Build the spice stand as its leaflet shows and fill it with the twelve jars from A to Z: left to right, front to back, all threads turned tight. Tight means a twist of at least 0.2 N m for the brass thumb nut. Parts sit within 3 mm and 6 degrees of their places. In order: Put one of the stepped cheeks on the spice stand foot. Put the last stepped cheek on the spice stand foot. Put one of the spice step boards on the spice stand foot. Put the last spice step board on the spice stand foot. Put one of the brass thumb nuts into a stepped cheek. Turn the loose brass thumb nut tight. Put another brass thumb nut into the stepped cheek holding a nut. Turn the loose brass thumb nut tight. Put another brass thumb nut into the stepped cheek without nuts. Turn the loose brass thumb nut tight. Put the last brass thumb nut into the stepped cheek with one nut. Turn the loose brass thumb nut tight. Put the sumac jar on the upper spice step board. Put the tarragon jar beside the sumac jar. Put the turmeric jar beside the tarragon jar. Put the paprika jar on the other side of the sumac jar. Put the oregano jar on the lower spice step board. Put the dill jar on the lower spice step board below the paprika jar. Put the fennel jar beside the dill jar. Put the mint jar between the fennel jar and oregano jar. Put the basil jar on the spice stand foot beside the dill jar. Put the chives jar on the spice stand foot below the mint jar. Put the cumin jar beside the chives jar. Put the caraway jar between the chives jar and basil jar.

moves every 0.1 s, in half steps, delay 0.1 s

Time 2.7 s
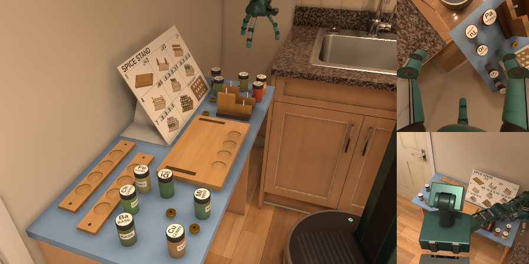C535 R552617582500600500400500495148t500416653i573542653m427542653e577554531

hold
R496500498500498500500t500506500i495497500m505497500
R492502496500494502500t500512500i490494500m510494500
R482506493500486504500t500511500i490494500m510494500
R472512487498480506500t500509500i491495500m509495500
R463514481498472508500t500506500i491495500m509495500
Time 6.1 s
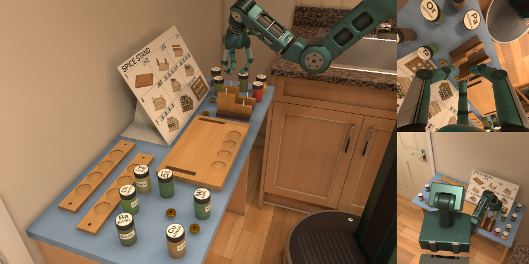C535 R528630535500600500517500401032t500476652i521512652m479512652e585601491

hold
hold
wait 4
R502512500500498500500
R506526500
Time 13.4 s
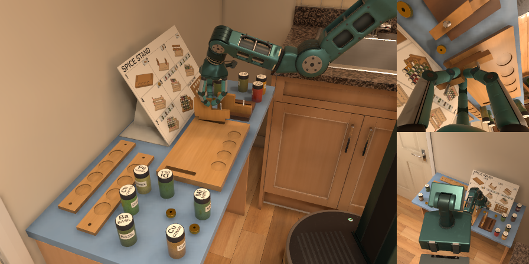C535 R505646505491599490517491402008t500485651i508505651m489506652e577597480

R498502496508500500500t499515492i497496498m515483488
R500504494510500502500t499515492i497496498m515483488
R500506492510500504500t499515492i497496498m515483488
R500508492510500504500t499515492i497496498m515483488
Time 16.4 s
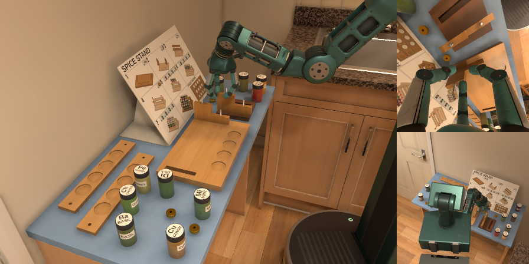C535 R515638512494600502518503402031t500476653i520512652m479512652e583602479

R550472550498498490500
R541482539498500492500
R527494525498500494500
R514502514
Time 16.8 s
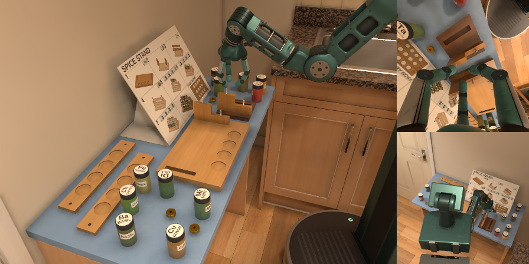C535 R524634520499600500519500402032t500476653i521512652m479512652e585603483

R504504506
hold
R500500500
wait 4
R500510500
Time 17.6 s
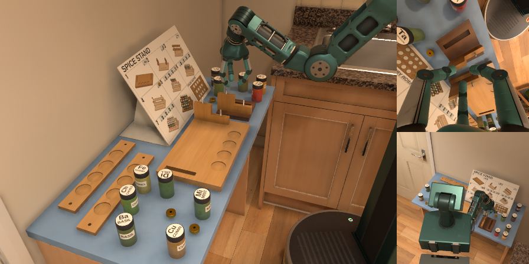C535 R525634521500600500519500402032t500476653i521512652m479512652e586603484

R500522500
R500540500500498498500
R500552500
R502556500
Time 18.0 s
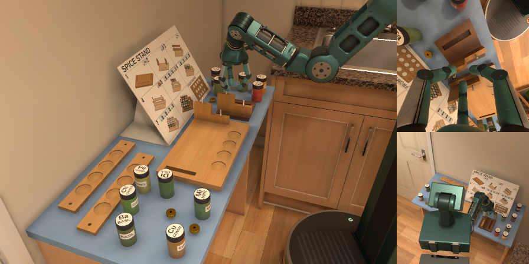C535 R525642521501600500520500402032t500476653i521512652m479512652e587604483

R502550500
R500536500
R500522500
R500510500
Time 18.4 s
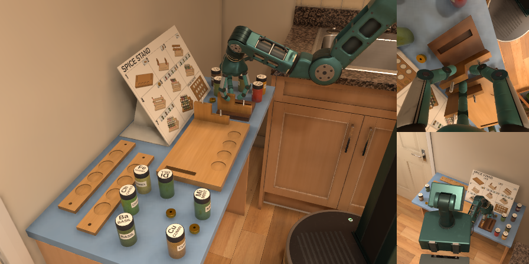C535 R525650521501600500520500402032t500476653i521512652m479512652e589605483

hold
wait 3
Rt500506500i497498501m504498501
hold
Rt500506500i496498500m504498500
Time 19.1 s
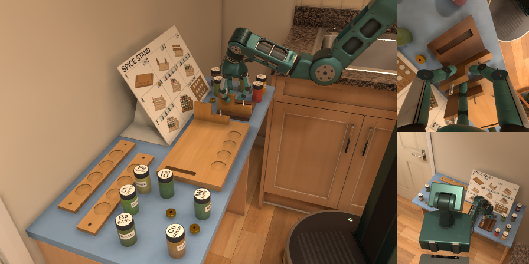C535 R525650521500600500520500402028t500479653i520511653m480511653e589606482

Rt500506500i495497500m505497500
Rt500505500i495497500m505497500
Rt500506500i495497500m505497500
Rt500501499i495497499m501499499
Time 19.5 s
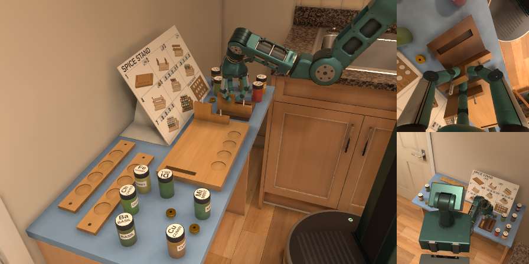C535 R525650521500600500520500402016t500485653i515508653m485509653e589606483

Rt500500499i497498499
R500492498t500507496i492496496m510494495
R500480500t500513494i487492492m517490491
R498466500
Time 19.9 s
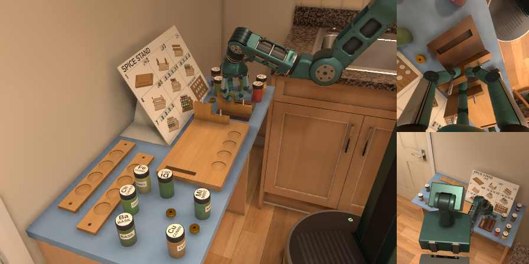C535 R525648521500600500520500402012t500486652i511506652m486508653e589605483

R502462502500502500500t500512495m515491492
R518466503500504500500t500513494m516490491
R540476509500506500500t500514493i487493492m517489490
R570484514500510500500t500516492i485491491m519488488
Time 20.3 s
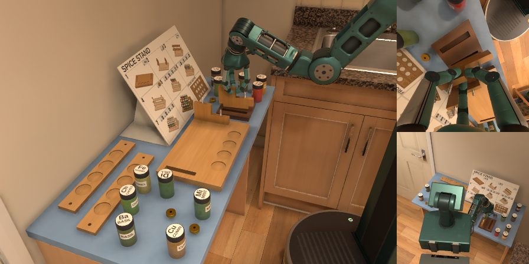C535 R528642521500600500517500401011t500487652i510506651m486508653e590606483

R595490519500514500500m520487488
R609494522500516500500m520487488
R613498524500518498500m520487487
R613498522500518498500t500516491m520487487
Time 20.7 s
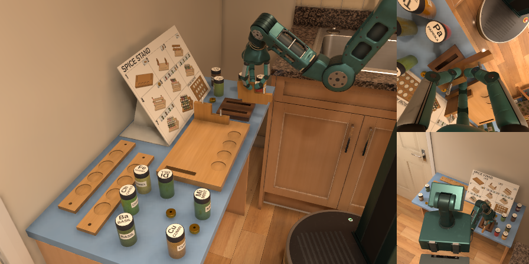C535 R549640525499600500506500400010t500487652i509505651m486508653e604612482

R613498522500518498500m520487487
R609498522500518498500m520486487
R603500523500516498500i487492492m520486487
R589500519500514498500m519486487
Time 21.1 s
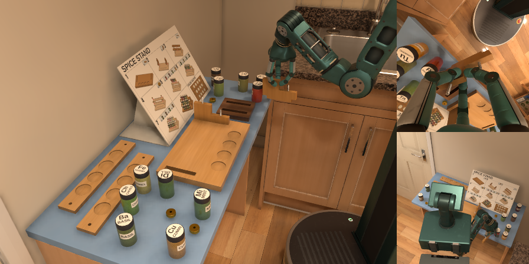C535 R572640529500600500494500400009t500487652i509505651m486508653e617616478

R570498514500510498500m519486487
R546498508500508498500t499516492m519486487
R528500505t499516492m519485487
R512500504t499516492m519485487
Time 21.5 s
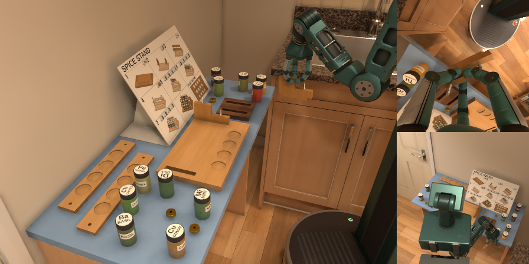C535 R583640531500600500488500401009t500487652i509505651m486508653e622617476

R504500502t499516491m519485487
Rt499516491m519485487
Rt499516491i488493492m519485487
Rt499516491m519485487
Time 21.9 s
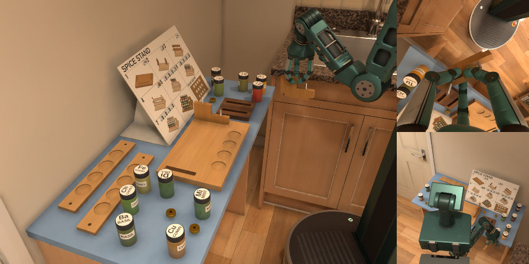C535 R584640532501600500488500401009t500487652i509505651m486508653e622617476

Rt499516491m518484487
Rt499516491m518484487
Rt499516491m518484487 B501500505
Rt499516491i488493493m518484487 B503500513
Rt499516491m518484487 B505500524
R498500498t499516491m518484487 B506500534
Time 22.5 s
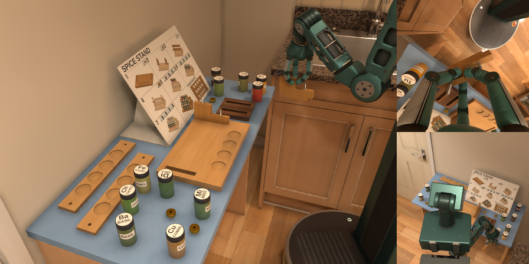C535 R581640529501600500491500400009t500487652i509505651m486508653e621617475

Rt499516491m518484487 B508500543
Rt499516491i489493493m518484487 B510500551
Rt499516491m518483487 B511501559
R498500498t499516492m518483487 B513501567
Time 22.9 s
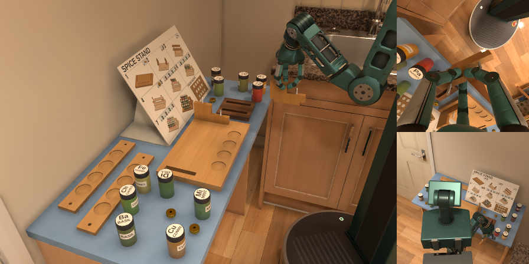C535 R569640518501600500505500400010t500487652i509505651m486508653e617617470

Rt499516491m518483487 B514501572
Rt499516491i489494494m518483487 B515501577
Rt499516491m518483487 B515501581
Rt499516491m518483487 B516501584
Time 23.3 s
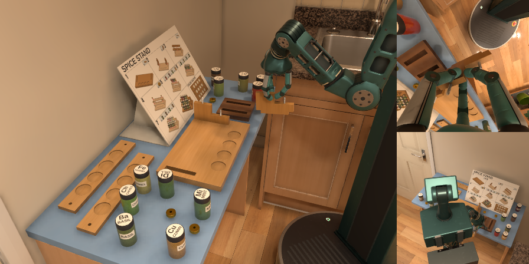C535 R554640499501600500527500404010t500487652i510506651m486508653e612617462

Rt499516491m518483487 B517501586
Rt499517491i490494494m518483486 B517501587
Rt499517491m518483486 B517501587
Rt499517491m518483486 B516501584
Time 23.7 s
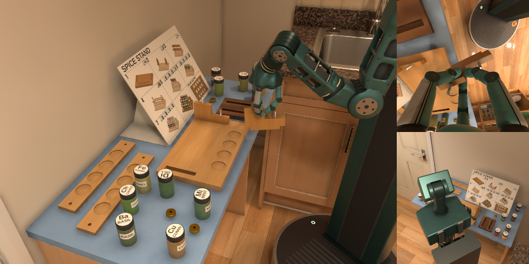C535 R543640473501600500549500413010t500487652i510506651m487508652e608617452

Rt499517491m518483487 B516501581
Rt499517491m518482487 B515501577
Rt499517491i491494495m518482487 B514501572
Rt499517491m518482487 B513501566
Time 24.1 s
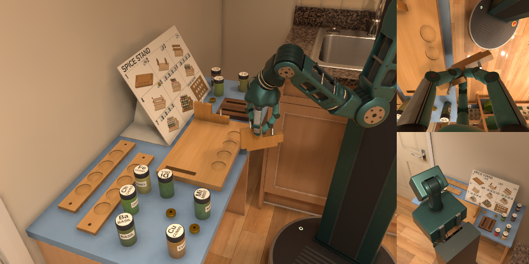C535 R539640451501600500565500424010t500487652i510506651m487508653e607617444

Rt498517491m518482486 B511501558
Rt498517491m518482486 B510501550
R501498502t498517491m518482486 B508501540
R501498502498500501500t498517491i491495495m518482486 B506501531
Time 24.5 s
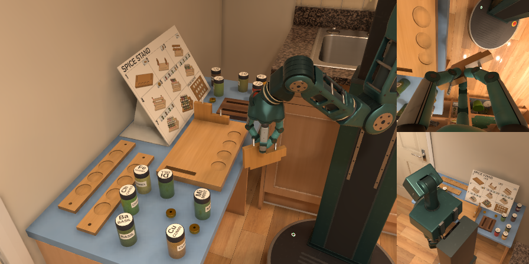C535 R539640431501600501578500437010t500487652i510506651m487508653e607617435

Rt498517491m518482486 B504500521
R499500503t498517491m518482486 B502500512
Rt498517490m518482486 B503500501
Rt498517491i492495496m518482487 B509500489
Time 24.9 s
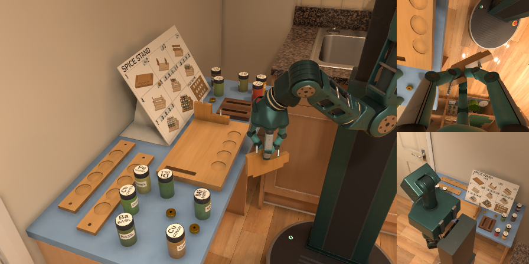C535 R540640427500600500580500440010t500487652i510506651m487508653e608617433

Rt498517491m518482486 B519500476
R498500497t498517491m517481486 B529499463
R497500495t498517491m517481486 B539499452
R496500498502502499500t498517491m517481486 B547498442
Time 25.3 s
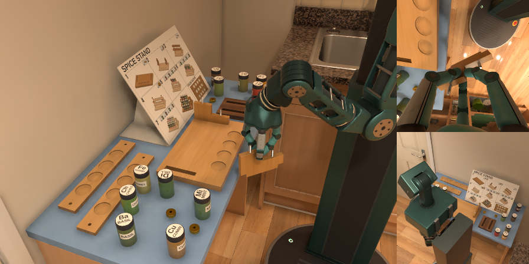C535 R533640426500600500574500433010t500487652i510506652m487508652e600617426

Rt498517491i492495496m517481486 B555497433
Rt498517491m517481486 B560496425
R497502500t498517491m517481487 B564496422
Rt498517490m517481486 B567495419
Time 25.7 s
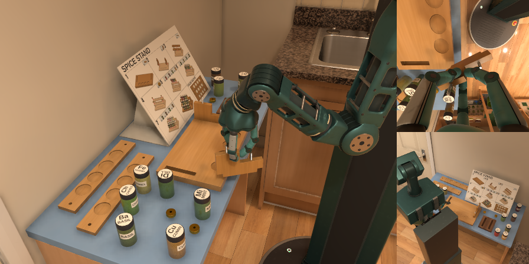C535 R518640425500600500561500421010t500487652i510506652m487508652e587617415

Rt498517490m517481486 B569495417
Rt498517490m517481486 B568495418
Rt498517491m517481487 B565495421
Rt498517491m517481486 B561495425
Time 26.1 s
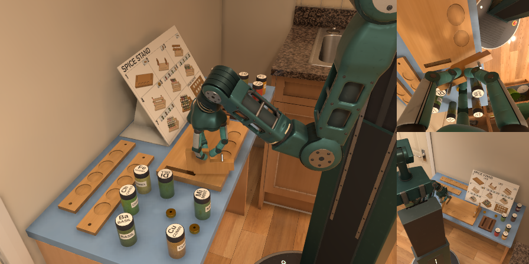C535 R497640429500600500538500408010t500487652i510506652m487508652e558617400

Rt498517491m517481486 B556496433
Rt498517491m517481487 B549497442
Rt498517491m517481487 B541498452
Rt498517491m517481487 B532498462
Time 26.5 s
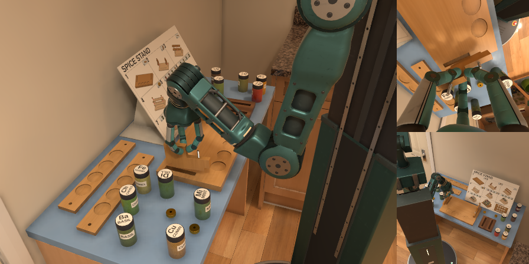C535 R483640434501600500522500402010t500487652i510506652m487508653e539617395

Rt498517491m517481487 B522499474
R504498499t498517491m517481487 B511499488
R504498499t498517491m517481487
Rt498517491m517481487
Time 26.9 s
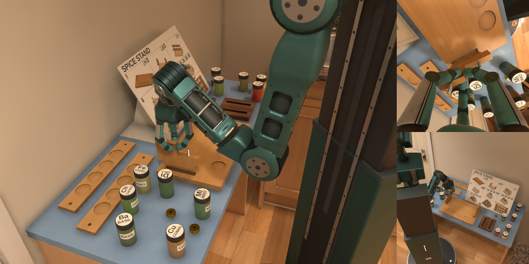C535 R479640436501600500517500401010t500487652i510506652m487508653e533617394

Rt498517491m517481487
Rt498517491i493495496m517481487
Rt498517491m517481487
Rt498517491m517481487
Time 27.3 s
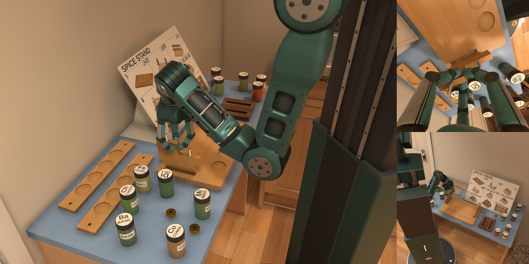C535 R480640436500600500517500401010t500487652i510506652m487508653e533617394

Rt498517491m517481487
Rt498517491m517481487
Rt498517491m517481486
Rt498517491m517481486
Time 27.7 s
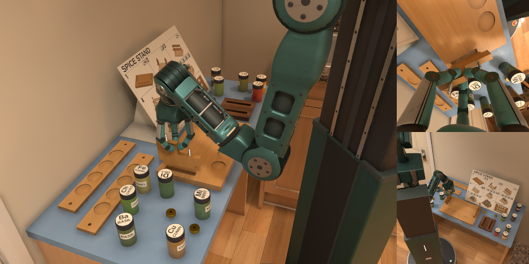C535 R480640436500600500517500401010t500487652i510506652m487508653e533617394

Rt498517491m517481487
R497506503t498517491m517481487
R497512505t498517491m517481487
R499516504t498517491m517481486
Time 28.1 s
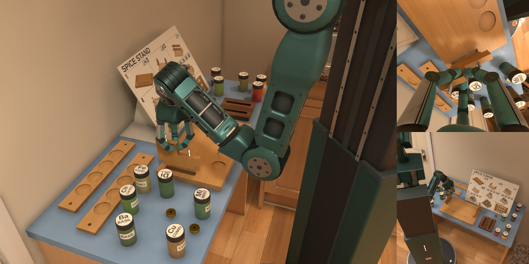C535 R479641437500600500517500401010t500487652i510506652m487508653e533617394

R499512502t498517491m517481486
R500506500t498517491m517481487
R500502500t498517491m517481487
Rt498517491m517481487
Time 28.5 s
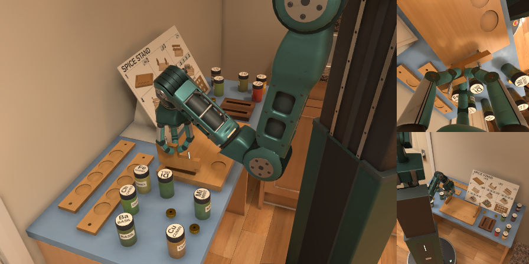C535 R479643437500600500517500401010t500487652i510506652m487508653e534617394

Rt498517491m517481486
Rt498517491m517481486
Rt498517491m517481487
Rt498517491m517481487
Rt498517491m517481487
Rt498517491m517481486
Rt498517491m517481486
Rt498517491m517481487
R501500502496500501500t498517491m517481487
R502502507491500504500t498517491m517481487
R503504511486498505500t498517491m517481486
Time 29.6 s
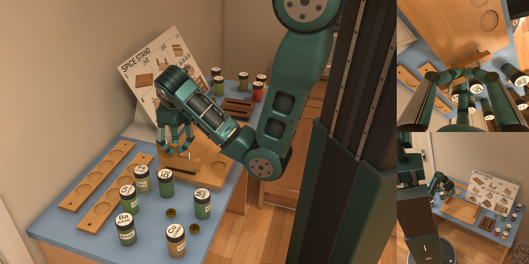C535 R480643437499600497517497401010t500487652i510506652m487508653e534617394

R503506513486498505500t498517491m517481486
R503504511489498503500t498517491m517481486
R502504507491498502500t498517491m517481487
R502504501t498517491m517481487
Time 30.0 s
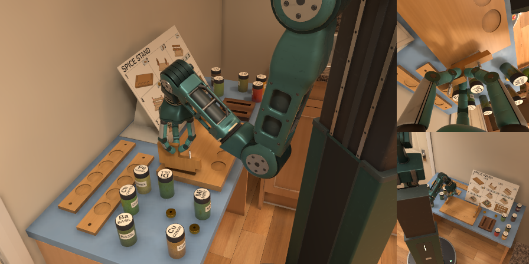C535 R480644439497599488519489402010t500487652i510506652m487508652e533617396

R500506500t498517491m517481486
R501506498t498517491m517481486
R500504500t498517491m517481486
R499502502t498517491m517481487
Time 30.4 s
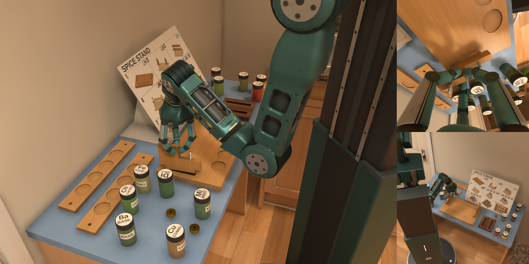C535 R480645439497599488519489402010t500487652i510506652m487508652e534617396

R499502504t498517491m517481487
R497502503t498517491m517481486
R498502501502500501500t498517491m517481486
R498502499506500502500t498517491m517481487
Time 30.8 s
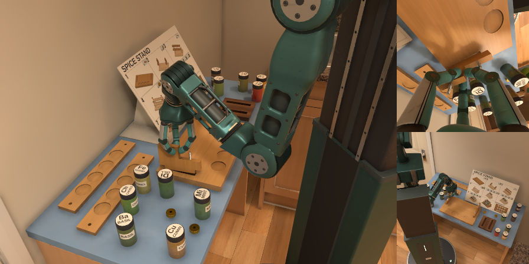C535 R480646440497599488519489402010t500487652i510506652m487508652e533617396

R499502498508500500500t498517491m517481487
R500502494510500501500t498517491m517481487
R500504492510500503500t498517491m517481487
R500506492512500503500t498517490m517481486
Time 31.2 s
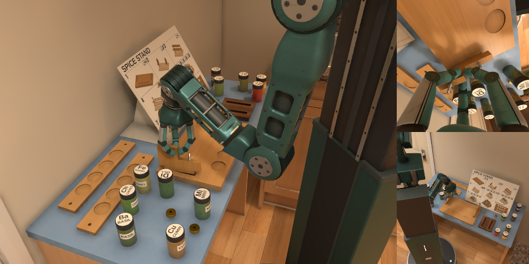C535 R479647439496600495519495402010t500487652i510506652m487508652e536617394

R503506490512500503500t498517490m517481486
R503504490510500503500t498517490m517481486
R502506492506502502500t498517491i493496496m517481487
R501508496t498517491m517481487
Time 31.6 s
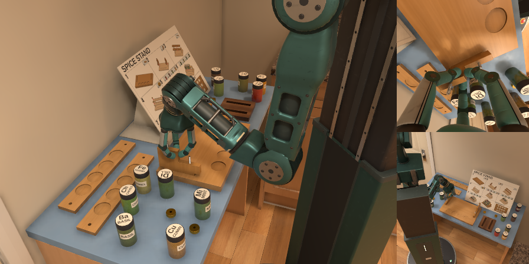C535 R480648437495600501518502402010t500487652i510506652m487508652e540617391

R502510499502500501500t498517491m517481487
R502508501t498517490m517481486
Rt498517490m517481486
Rt498517491m517481487
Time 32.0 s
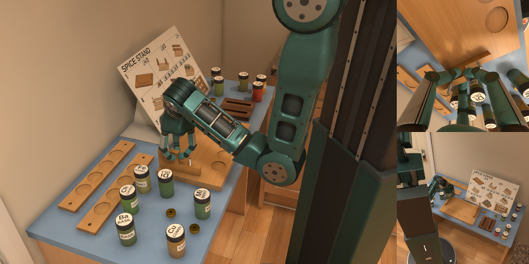C535 R480649437494600502518503402010t500487652i510506652m487508652e541617391

Rt498517491m517481487
Rt498517491m517481487
Rt498517491m517481487
Rt498517491m517481487
Rt498517491m517481487
Rt499512494i495497498m514489492
Rt500504498i499499499m504496498
Rt500499500i501500500m499500500
Rt500499500i501501500
R500500500t500498500i502501500m499501500
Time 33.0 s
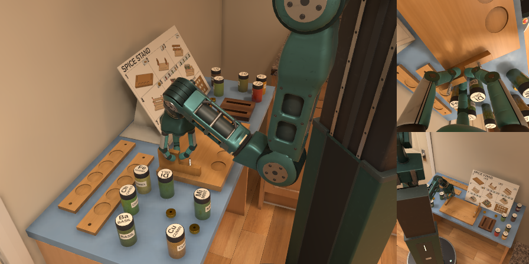C535 R480649437494600502518503402013t500485653i511506652m485509653e541617391

R498492499t500498500i502501500m499501500
R498480499t500493499i506504500m495503499
R500464500t500491499i508505500m493504499
R500458500t500493500i508504501m495503500
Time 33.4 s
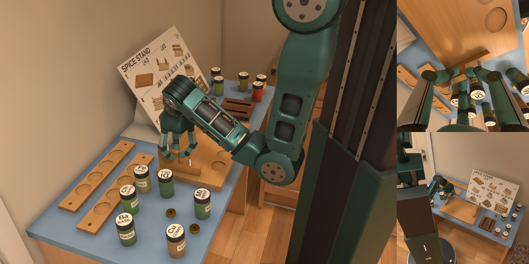C535 R480645437494600502518503402024t500479652i516509652m481511652e539617391

R500464500m498501500
R500478500
R500490500
hold
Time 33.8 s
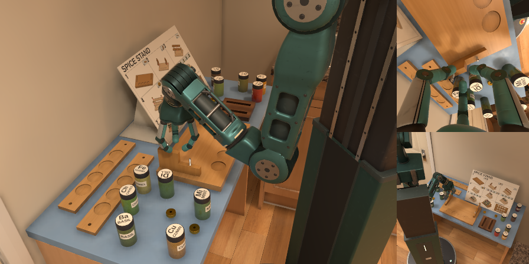C535 R480640437494600502519503402032t500476652i520512653m479512652e537617393

hold
R500498500t500501500i499500500
R498490499t500506500i494497500m505497500
R494478500t500511500i491495500m510494500
R477468502498500499500t500504499i495497498m505497498
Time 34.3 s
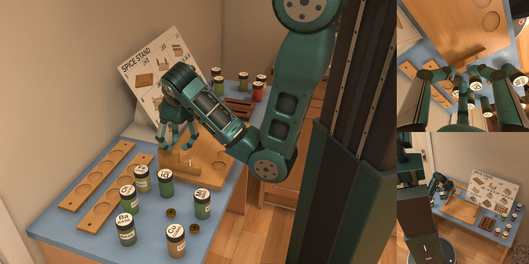C535 R480639437494600502518503402026t500479653i518510653m481511652e535617393

R457468505499500498500t500501500i498499500m501499500
R429482510499502496500t500503500i498499500m503498500
R410502511499502496500t500506498i494497498m506497498
R402518511499502496500t500501500i499499500m501500500
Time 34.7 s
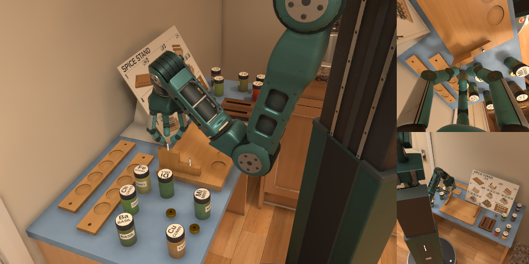C535 R469634439496600501518502402015t500484652i514508652m486508652e522614399

R406530510499502496500t500501500i499499500m501499500
R419542509499502496500t500505498i493496497m507496497
R434550507t500501501i500500501m500500501
R459556506500500500500t500502499i497498498m503498498
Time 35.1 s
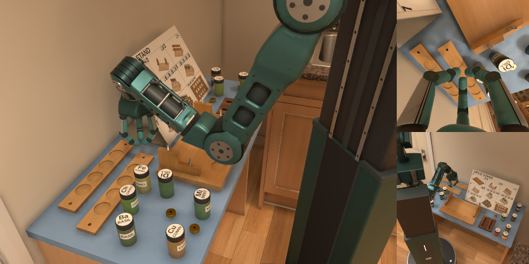C535 R453640441500600500517500401008t500487652i510506651m489506651e511610402

R481556503t500497502i504502502m497502502
R494544500
R498528499
R500512500
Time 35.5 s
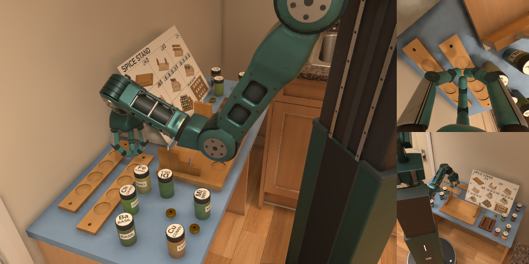C535 R447651442501600500517500401009t500487652i511506652m489506652e510610402

hold
hold
hold
hold
R496500491500498500500
